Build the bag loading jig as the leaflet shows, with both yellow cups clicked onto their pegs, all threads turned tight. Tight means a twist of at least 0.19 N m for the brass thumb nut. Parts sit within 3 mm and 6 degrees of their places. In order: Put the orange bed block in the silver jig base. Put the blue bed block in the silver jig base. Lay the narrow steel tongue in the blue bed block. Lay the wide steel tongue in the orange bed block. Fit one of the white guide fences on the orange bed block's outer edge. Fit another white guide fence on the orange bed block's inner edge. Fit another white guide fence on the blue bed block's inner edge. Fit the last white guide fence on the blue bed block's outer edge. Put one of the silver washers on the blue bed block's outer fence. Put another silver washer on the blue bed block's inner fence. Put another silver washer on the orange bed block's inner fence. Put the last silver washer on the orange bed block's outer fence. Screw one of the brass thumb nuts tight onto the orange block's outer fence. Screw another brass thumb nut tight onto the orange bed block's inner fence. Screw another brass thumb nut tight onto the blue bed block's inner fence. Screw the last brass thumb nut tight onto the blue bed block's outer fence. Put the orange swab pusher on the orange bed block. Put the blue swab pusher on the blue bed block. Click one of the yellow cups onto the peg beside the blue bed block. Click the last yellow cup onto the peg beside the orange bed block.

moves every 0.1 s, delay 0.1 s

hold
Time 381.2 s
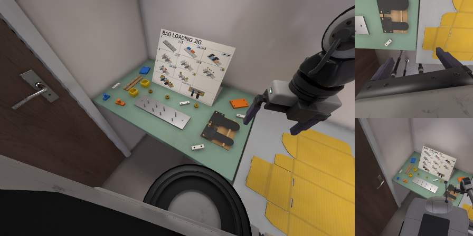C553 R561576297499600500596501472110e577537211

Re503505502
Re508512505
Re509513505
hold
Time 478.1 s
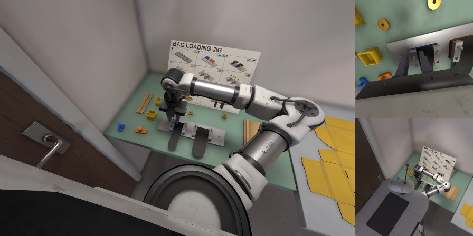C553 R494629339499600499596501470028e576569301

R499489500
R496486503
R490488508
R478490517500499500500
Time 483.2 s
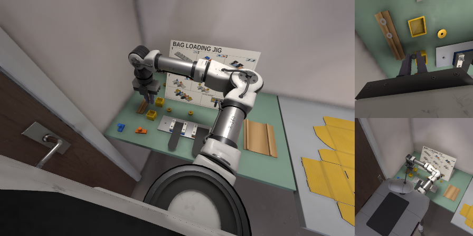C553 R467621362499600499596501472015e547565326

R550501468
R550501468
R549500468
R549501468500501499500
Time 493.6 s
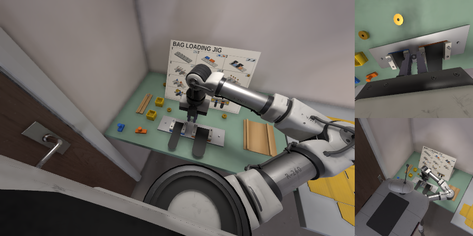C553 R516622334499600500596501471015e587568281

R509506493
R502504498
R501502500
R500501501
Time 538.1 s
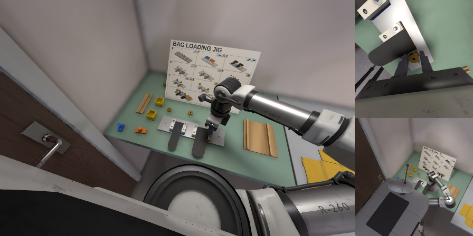C553 R537627326499600499556501583030e591552255

R500500500500445500500
R500501501500439500500
R500501500500438500500
R500500500500438501500
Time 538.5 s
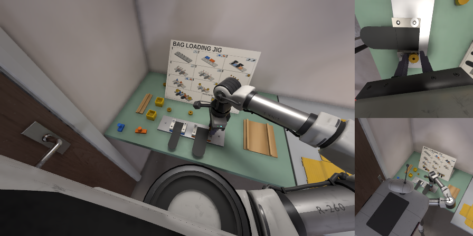C553 R537627326499600499494501600030e592556256

R500500500500438501500e502513500
R500500500500438500500
R500500500500438500500
R500500500500438500500
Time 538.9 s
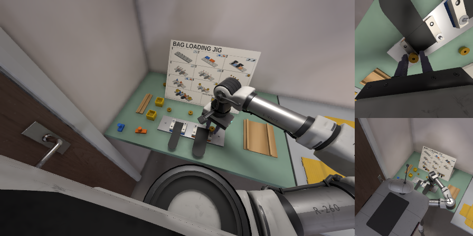C553 R537628326499600499420500560030e592561256

R500500500500438501500
R500500500500438501500e501510500
R500500500500438501500
R500500500500438500500
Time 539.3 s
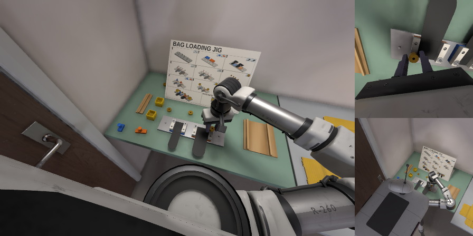C553 R537627326499600499403499477030e593564256

R500500500500438500500
R500500500500438501500
R500500500500438501500e502511498
R500500500500438501500
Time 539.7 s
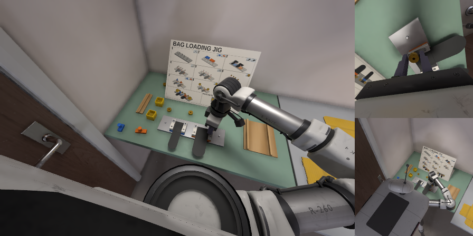C553 R537627326499600498455498411030e593566256

R500500500500438500500
R500500500500438500500
R500500500500438501500
R500500500500438501500
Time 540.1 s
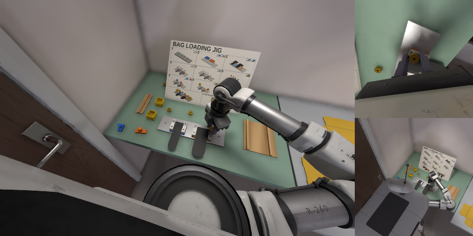C553 R537628326500600499540499408030e593570256

R500500500500438500500e500507501
R500500500500438500500
R500500500500451501500
R500500500500475501500
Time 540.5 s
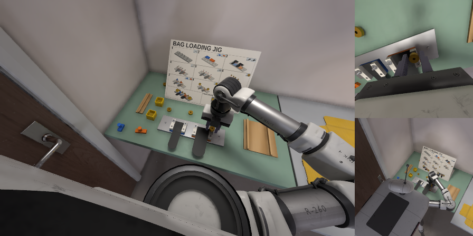C553 R537627326500600499596500472030e593572256

R500500500500493500500
hold
hold
R500500500500500500470
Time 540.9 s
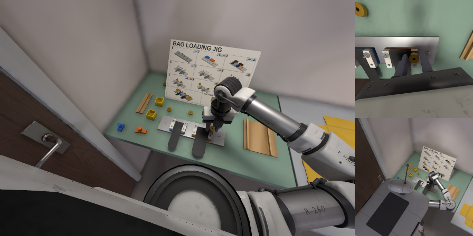C553 R537627326499600499600501494030e593572256

hold
hold
hold
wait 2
R500500500500513500500
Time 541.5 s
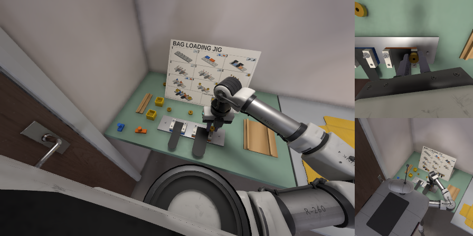C553 R537627326499600499600501494024e593572256

R500500500500537500500
R500501500500556499500
R500501500500562499500e500496500
R499501500500563499500
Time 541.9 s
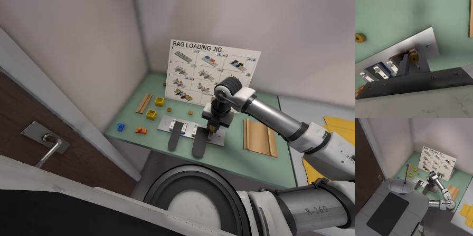C553 R537627326499600499582500443023e593571256

R499501500500563499500
R499501500500563499500
R499501500500563500500e499496501
R499501500500563500500
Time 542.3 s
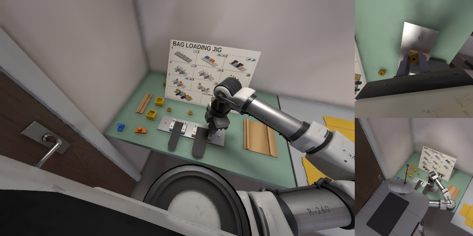C553 R537627326499600499508499400023e593569256

R499501500500563500500
R499502500499563500500
R499502501499563500500
R499502501499564500500e500495501
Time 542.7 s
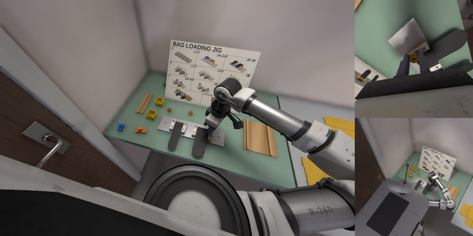C553 R537628326499600499428499431023e593567255

R499502501500564499500
R499502501500563499500
R499502501500563500500
R499502501500563500500
